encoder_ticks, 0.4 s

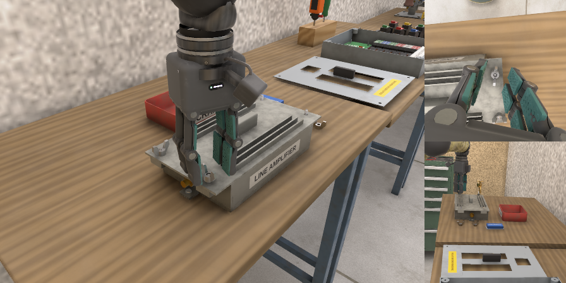R joints 121 36 73 109 -66 -84 -78, 664 -63 93, 0 0 -100, 56 83 0, 38. Torso joints 453. Camera 466 253 352, 44 -73 -52, -86 -51 -1
3428,2452,2874,3289,1300,1097,1163,38,453

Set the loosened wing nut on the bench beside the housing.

3485,2433,2802,3287,1339,1141,1677,38,453
